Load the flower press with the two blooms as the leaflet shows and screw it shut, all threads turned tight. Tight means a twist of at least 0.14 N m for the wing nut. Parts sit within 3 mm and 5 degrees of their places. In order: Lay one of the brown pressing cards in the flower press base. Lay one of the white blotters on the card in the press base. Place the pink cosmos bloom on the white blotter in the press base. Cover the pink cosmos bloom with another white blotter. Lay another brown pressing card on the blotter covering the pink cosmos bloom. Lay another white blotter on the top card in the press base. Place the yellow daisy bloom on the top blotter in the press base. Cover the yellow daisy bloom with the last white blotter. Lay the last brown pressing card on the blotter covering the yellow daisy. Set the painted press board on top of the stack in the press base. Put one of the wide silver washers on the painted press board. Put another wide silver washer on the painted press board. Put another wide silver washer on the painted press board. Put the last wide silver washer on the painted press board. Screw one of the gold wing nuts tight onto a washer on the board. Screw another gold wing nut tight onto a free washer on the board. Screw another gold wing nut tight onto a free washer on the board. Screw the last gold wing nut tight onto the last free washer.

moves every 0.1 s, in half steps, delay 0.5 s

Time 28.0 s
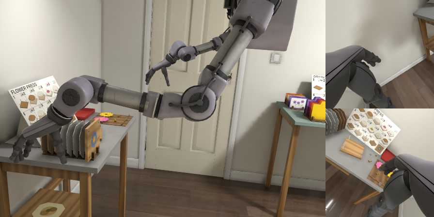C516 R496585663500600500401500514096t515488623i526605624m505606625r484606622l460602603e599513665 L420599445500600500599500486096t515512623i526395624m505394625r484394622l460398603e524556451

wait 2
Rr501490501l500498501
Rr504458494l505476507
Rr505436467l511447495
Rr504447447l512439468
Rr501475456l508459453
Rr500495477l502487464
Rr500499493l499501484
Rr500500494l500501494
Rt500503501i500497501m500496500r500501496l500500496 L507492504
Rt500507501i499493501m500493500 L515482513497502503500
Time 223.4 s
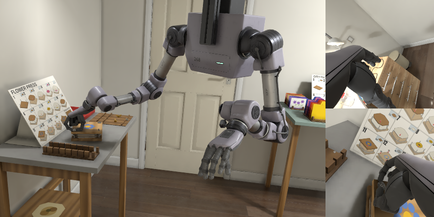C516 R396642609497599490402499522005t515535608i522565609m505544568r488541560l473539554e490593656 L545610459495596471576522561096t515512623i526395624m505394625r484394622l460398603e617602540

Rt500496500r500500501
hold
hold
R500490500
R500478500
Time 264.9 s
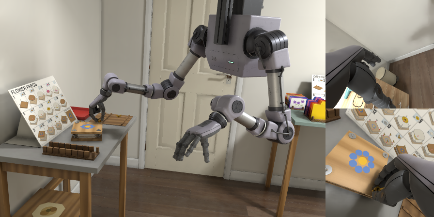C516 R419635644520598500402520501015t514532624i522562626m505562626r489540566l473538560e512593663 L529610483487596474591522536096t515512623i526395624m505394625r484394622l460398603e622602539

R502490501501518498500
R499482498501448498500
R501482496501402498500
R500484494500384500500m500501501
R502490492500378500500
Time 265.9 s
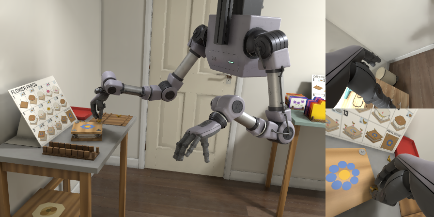C516 R419632644517598490417520552014t515533624i522562626m505561625r489540566l473538560e509593653 L529610483487596474591522536096t515512623i526395624m505394625r484394622l460398603e622602539

R506500500497378497500
R506500502499376498500
R506498502499376498500
R505498504499378498500
R505498504499378498500
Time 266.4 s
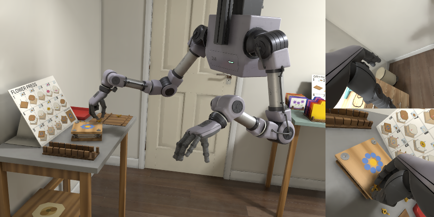C516 R420631644516598512417520448015t515532624i522562626m505561626r489540566l473538560e510590669 L529610483487596474591522536096t515512623i526395624m505394625r484394622l460398603e622602539

R505498504499382498500
R504498501499424498500
R502500501499468498500
hold
hold
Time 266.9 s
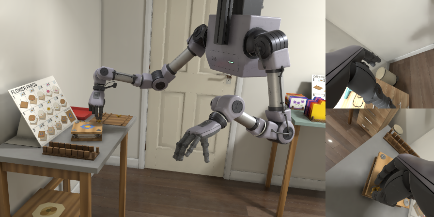C516 R421632645498598521508521403015t515532624i522562626m505561626r489540566l473538560e498582668 L529610483487596473591522536096t515512623i526395624m505394625r484394622l460398603e622602539

R499510498501512498500
R499522498502526499500
R499522498502558501500
R499512496501588502500
R497506497499610502500
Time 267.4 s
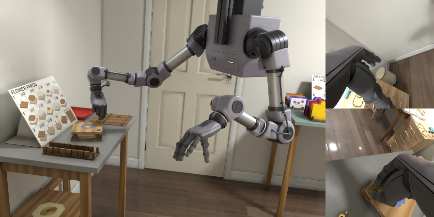C516 R421632645490598517551520416015t515532624i522562626m505561626r489540566l473538560e490577659 L529610483487596474591522536096t515512623i526395624m505394625r484394622l460398603e622602539

R497504497499620502500t500501500m500499499
R494502498499624502500
R494502498499626502500
R494500500499624502500
R494500500499626502500
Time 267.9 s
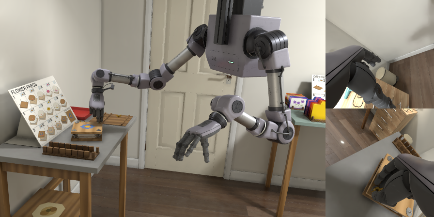C516 R421635644499598521506521402016t515531624i522562626m505562626r489540566l473538560e495580664 L529610483487596474591522536096t515512623i526395624m505394625r484394622l460398603e622602539

R493500502499624502500t501502500
R495502505501626502500
R496500507502624501500m500498500
R496500505502622501500t501502499
R498500508502624501500
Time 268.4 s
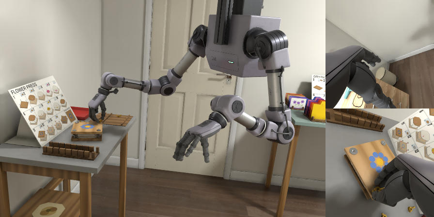C516 R420635644518598511416521450016t515531625i522562626m505562625r489540566l473538560e509589670 L529610483487596474591522536096t515512623i526395624m505394625r484394622l460398603e622602539

R500500506504624501500m500498499
R500500506502610499500
R501498504502584499500
R499490502502516499500
R499482498502448499500
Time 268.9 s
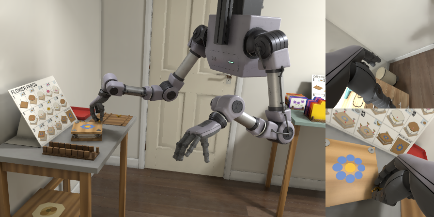C516 R419635644517598489417520552015t515532625i522562626m505562626r489540566l473538560e511594656 L529610483487596473591522536096t515512623i526395624m505394625r484394622l460398603e622602539

R501480496501400498500t500502500
R502484494500384500500t500500501m500501501
R502490492498376499500t499499501
R504496493498374499500
R504498495498374499500t500499500
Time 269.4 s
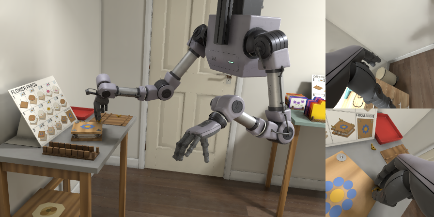C516 R418635645507598482465520592014t515532624i522562626m505561625r489540566l473538560e505590645 L529610483487596473591522536096t515512623i526395624m505394625r484394622l460398603e622602539

R505500495498374499500
R505500497498376499500
R507500498498374499500
R506498500498374499500
R506498502499376498500
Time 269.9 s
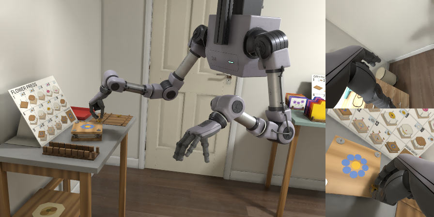C516 R419631643520598499402520509014t515533625i522562626m505561626r489540566l473538560e511593660 L529610483487596474591522536096t515512623i526395624m505394625r484394622l460398603e622602539

R507498504499374498500
R505498504499376498500
R505500505499374498500
R505500504499382498500
R504498501499424496500
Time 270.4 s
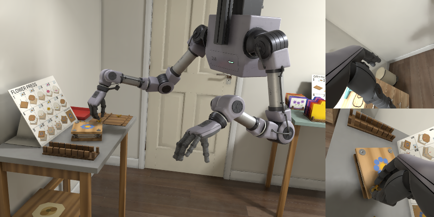C516 R421631644510598518449521417014t515532625i522562626m505561626r489540566l473538560e506587671 L529610483487596474591522536096t515512623i526395624m505394625r484394622l460398603e622602539

R502498501499468496500
R502500501
hold
R502502501502502501500
R500514500502512501500
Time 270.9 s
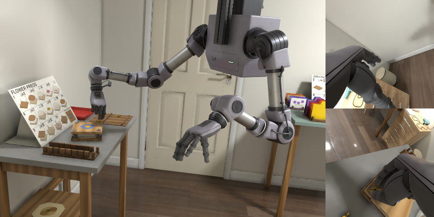C516 R421631645489598518547521414014t515532625i522562626m505561626r489540566l473538560e492578661 L529610483487596473591522536096t515512623i526395624m505394625r484394622l460398603e622602539

R500526500500526500500
R501524498500558500500
R499512498501588502500
R497506497499612502500
R497504497499620502500
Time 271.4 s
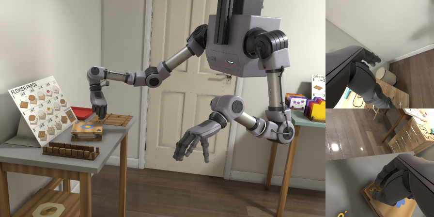C516 R421631645489598517553520417014t515532625i522562626m505561626r489540566l473538560e489576659 L529610483487596474591522536096t515512623i526395624m505394625r484394622l460398603e622602539

R495502496499626502500m500499499
R492500498499624502500
R492500500499624502500
R493500502499624502500
R493500504499626502500
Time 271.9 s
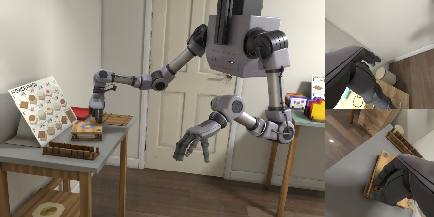C516 R421636645503598521487521403015t515532625i522562626m505562626r489540566l473538560e498582666 L529610483487596474591522536096t515512623i526395624m505394625r484394622l460398603e622602539

R495500505501626502500
R494500507502626501500m500498500
R496500507502624501500
R498500508502622501500
R500500508502622501500m500498499
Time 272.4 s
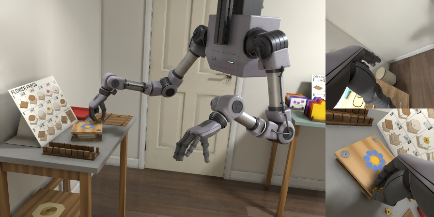C516 R420636644520598507407521468015t515532625i522562626m505562625r489540566l473538560e511591668 L529610483487596474591522536096t515512623i526395624m505394625r484394622l460398603e622602539

R502500507502612501500
R503498505502586501500m500498499
R502490501502516501500t500501499
R499482498500448500500
R499482496501400498500
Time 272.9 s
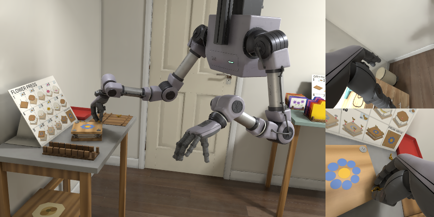C516 R419636644514598486431520569015t515532625i522562626m505562626r489540566l473538560e510593653 L529610483487596473591522536096t515512623i526395624m505394625r484394622l460398603e622602539

R500484494500382500500m500501500
R500490492500374500500
R504496495498376499500
R504498495498374499500
R505498495498376499500
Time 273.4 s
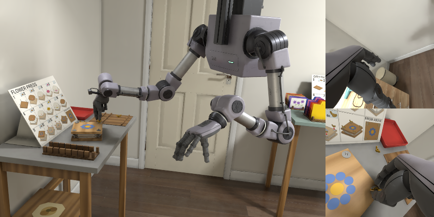C516 R419634645510598483453520586014t515532624i522562626m505560625r489540566l473538560e506591647 L529610483487596474591522536096t515512623i526395624m505394625r484394622l460398603e622602539

R505500495498374499500
R507500498498374499500
R506498500496376499500
R506498500497376497500
R506498502499374498500
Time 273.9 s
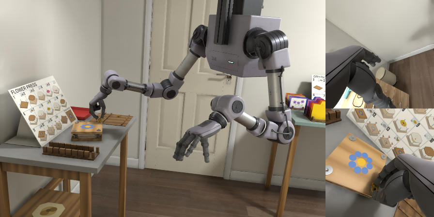C516 R420632644521598501402521500014t515532624i522562626m505561625r489540566l473538560e512593663 L529610483487596474591522536096t515512623i526395624m505394625r484394622l460398603e622602539

R505498504498374499500
R505500504499376498500
R503500505499382498500
R502498501499424498500
hold
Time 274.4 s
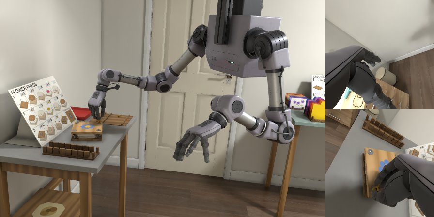C516 R421632644509598520457521412014t515532624i522562626m505561625r489540566l473538560e504585671 L529610483487596474591522536096t515512623i526395624m505394625r484394622l460398603e622602539

R502500501501496498500
hold
hold
R498512499500510500500
R499524498500524500500
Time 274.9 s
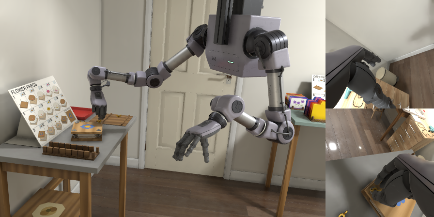C516 R421632645489598517551520417014t515532624i522562626m505561625r489540566l473538560e490577660 L529610483487596473591522536096t515512623i526395624m505394625r484394622l460398603e622602539

R497524495500554500500
R497514495500582500500
R497506497500604500500
R497502497499612502500t500500501
R495502496499616502500
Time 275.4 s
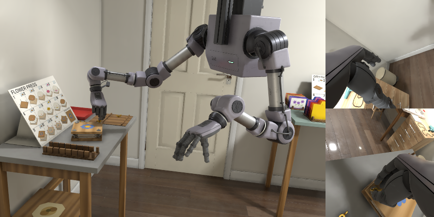C516 R421633645490598518548520414014t515532624i522562626m505561625r489540566l473538560e490577659 L529610483487596474591522536096t515512623i526395624m505394625r484394622l460398603e622602539

R494502498499616502500
R494502500499618502500
R494502500499616502500t501502500m500499501
R493502502500616500500
R495500503502616501500t501502499m500498500
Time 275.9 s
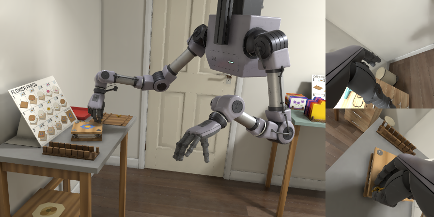C516 R421635644506598520472521406016t514531624i522562626m505562625r489540566l473538560e500583668 L529610483487596474591522536096t515512623i526395624m505394625r484394622l460398603e622602539

R495500503502616501500
R497500503502614501500t501502499
R496500505502618501500t501502499
R498500506502616501500
R500500506502616501500t501503499
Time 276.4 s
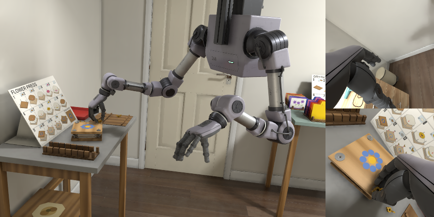C516 R419636644520598504405521477016t515531625i522562626m505562626r489540566l473538560e511591667 L529610483487596474591522536096t515512623i526395624m505394625r484394622l460398603e622602539

R500500506502614499500
R501500504502604499500
R501498504502594499500
R503498503502576499500m500499499
R501498502501558498500t502503500m500499499
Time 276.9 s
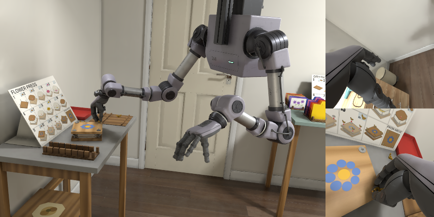C516 R419636644514598485432520570015t515532624i522562626m505562626r489540566l473538560e510593652 L529610483487596473591522536096t515512623i526395624m505394625r484394622l460398603e622602539

R502498501500534500500
hold
hold
hold
R497502503499490498500t502502500i500501500m500500499
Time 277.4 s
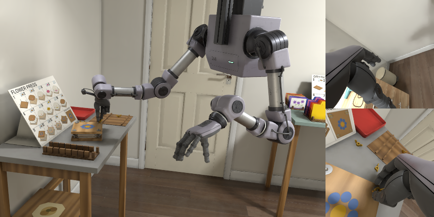C516 R418636645499598481505519598014t515532624i522562626m505561625r489540566l473538560e500587642 L529610483487596473591522536096t515512623i526395624m505394625r484394622l460398603e622602539

R492504506497478497500
R490506507492472498500t502497500i500505500m500504500
R490508507484470500500t502501499i500501500m500501501
R489508509475472499500t502498499i500503500m500504501
R489510509469478500500t502495499i500505500m500506501
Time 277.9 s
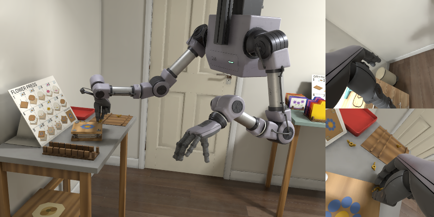C516 R418636645497598481514520597015t515532625i522562626m505562625r489540566l473538560e498585641 L529610483487596474591522536096t515512623i526395624m505394625r484394622l460398603e622602539

R490510507468484497500t502495499m500508501
R493508504470488496500t502496499m500509501
R496504501480494497500i500502500m500505500
R500502500492498500500m500500499
Rt499501501m500498500
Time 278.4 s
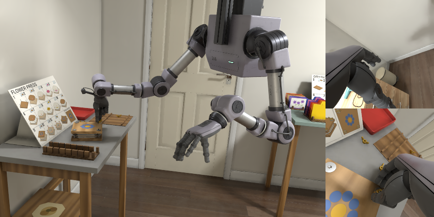C516 R417638646505595468491532594022t515527625i522565626m505563625r489540566l473538560e499586646 L529610483487596474591522536096t515512623i526395624m505394625r484394622l460398603e622602539

hold
Rt498500501i500497500
R499500502t499503500m500496500
R499500504t500504499i500497499m500498499
Rt501515497i499494498m500493498r500500498l500500498
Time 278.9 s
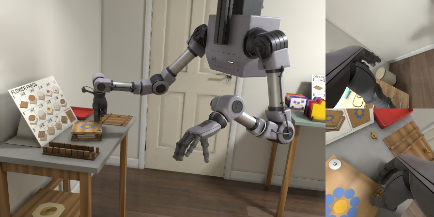C516 R416639646509587452485548586034t517522624i523570626m505571625r489540566l473538560e498585654 L529610483487596474591522536096t515512623i526395624m505394625r484394622l460398603e622602539

Rt502525493i499489497m500489496r500500497
Rt503532489i499486496m500487495r500500497l500500497
Rt503528489m500488495r500500497
Rt503526490i499486496m500486494r500500497l500500498
Rm500485494r500500497l500500498
Rt502524491r500500497l500500498
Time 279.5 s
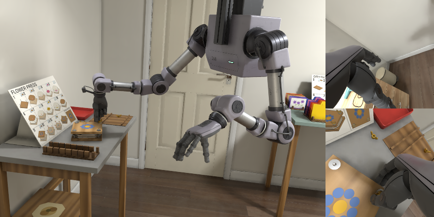C516 R416639646509587452485548586027t515524624i522566625m505567625r489540566l473538559e498585654 L529610483487596474591522536096t515512623i526395624m505394625r484394622l460398603e622602539

Ri499486495r500501497l500500498
Rr500501497l500501498
Rt502525490m500486494l500501498
Rr500501498l500501498
Rr500501499l500501498
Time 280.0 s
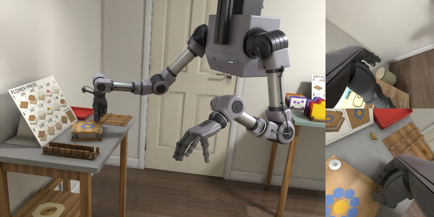C516 R416639647509588453485548587018t516531623i522563625m505565624r489540561l473538556e498585654 L529610483487596474591522536096t515512623i526395624m505394625r484394622l460398603e622602539

Rr500501499
Rr500501499l500501499
Rl500501499
hold
hold
hold
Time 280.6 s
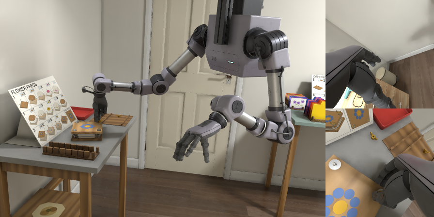C516 R416639647509588453485548587018t515531623i522563625m505564624r488542556l472539551e498585654 L529610483487596474591522536096t515512623i526395624m505394625r484394622l460398603e622602539

hold
hold
hold
hold
hold
hold
hold
hold
Rt501524491
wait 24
Rt501518494i499490497m500489496
Rt500506499i500497499m500496499
Rt500499500i500501500m500501500
hold
Ri500501500m500502500
Rt500500499
Rt500498500i500503500m500503500
Rt500497500i500503500m500503500
Rt500497500i500503500m500502500
Rt500497500r500499503l500499502
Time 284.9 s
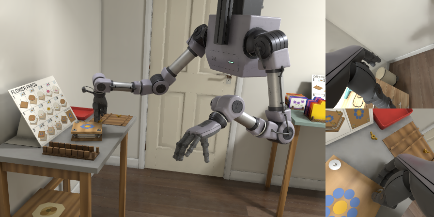C516 R416639647509588453485548586021t515529624i522564625m505565624r488543556l472540550e498585654 L529610483487596474591522536096t515512623i526395624m505394625r484394622l460398603e622602539

R500498500i500501500m500501500r500499505l501498505
R501488498t500498501i500501501m500501501r500499505l501497506
R501478496i500502501r500499506l500498505
R501470498r500499505l500500504
R500470500m500501500r500499505
R500478500l500500502
hold
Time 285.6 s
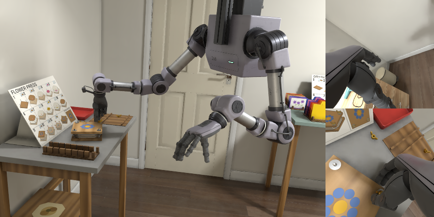C516 R416639647509588453485548586029t515525623i522568625m505569624r488542558l473539552e498585654 L529610483487596474591522536096t515512623i526395624m505394625r484394622l460398603e622602539

Rl500500501
hold
R500502500t500502500i500498500m500498500
R499514504t500503499i500497499
R498524506t501510498i500494499m500496499r500500498l500500499
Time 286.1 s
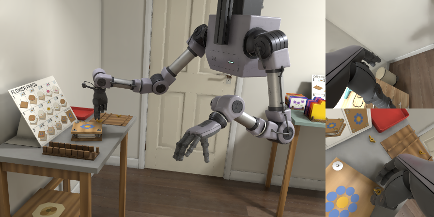C516 R416632646509588453485548586032t515523624i523570626m505570625r489540566l473538559e498585656 L529610483487596474591522536096t515512623i526395624m505394625r484394622l460398603e622602539

R499528504t500501500i500499500m500499500r500499500l500499500
R500522500501500502500t501505499i500497499m500497499r500500499l500500499
R500516500t500496501i500502500m500500501r500500501l500500501
R502510501
R499504502
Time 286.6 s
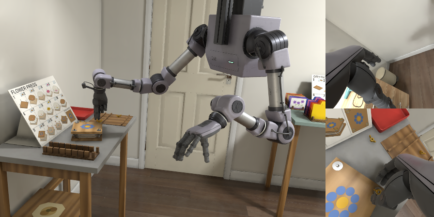C516 R416634647509588453485548586028t515525624i522568625m505569625r489540566l473538560e498584656 L529610483487596474591522536096t515512623i526395624m505394625r484394622l460398603e622602539

hold
hold
hold
Rt500502500m500497499
Rt500504500i500497500
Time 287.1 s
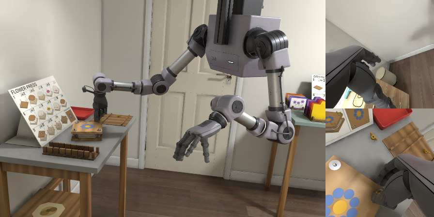C516 R416639647508588453485548587026t515526624i522567625m505567626r489540566l473537560e498585655 L529610483487596474591522536096t515512623i526395624m505394625r484394622l460398603e622602539

R499500502t500507499i500498500m500496499r500500499l500500499
Rt501517495i499493498m500492497r500500497l500500497
Rt503526490i499489496m500488495
Rt503523492i499491497m500490496r500500497
Rm500489496r500500497l500500498
Rt502520493i500494499l500500498
Rt502516495i500497500m500492497r500500497l500500498
Rt503524491i499493498m500488495r500501497l500500498
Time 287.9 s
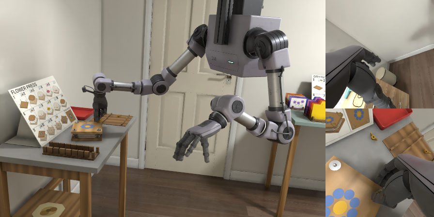C516 R415639647508588453485548587020t515529624i522565625m505563625r489540565l473537559e498585655 L529610483487596474591522536096t515512623i526395624m505394625r484394622l460398603e622602539

Rt503528489i499491497m500486494l500500498
Rt504529488i499489496m500485493r500501498l500501498
Ri499489497r500501498l500501498
Rl500501498
Rr500501499
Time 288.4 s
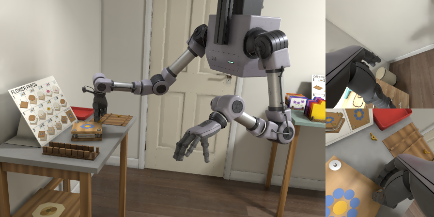C516 R415639647508588454485547587018t515530624i522562624m505563625r489540560l473537555e498585655 L529610483487596473591522536096t515512623i526395624m505394625r484394622l460398603e622602539

Rm500484493r500501499l500501499
Rr500501499
Rt503528489l500501499
Rl500501499
hold
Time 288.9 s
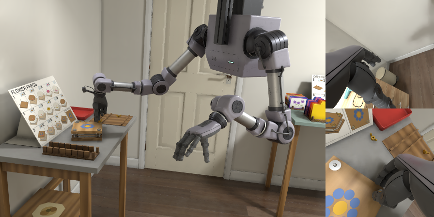C516 R415639647508588454485547587016t515532623i522562624m505563625r488542557l473538552e498585655 L529610483487596474591522536096t515512623i526395624m505394625r484394622l460398603e622602539

Rt503527489
hold
Ri499489496
hold
hold
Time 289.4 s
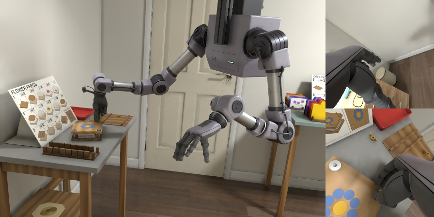C516 R415639647508588454485547587015t515532623i522561624m505563625r488543556l472540551e498585655 L529610483487596474591522536096t515512623i526395624m505394625r484394622l460398603e622602539

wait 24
Rm500484492
hold
hold
hold
hold
hold
hold
hold
hold
hold
hold
Rt502521492i499492497m500487494
Rt501508498i500497499m500495498
Rt500499500i500501500m500501500
hold
Ri500501500m500501500
Rt500500499m500501500
Rt500498500i500502500m500503500
Ri500502500m500503500
Rt500498500i500502500m500502500
R501490498r500500501l500500501
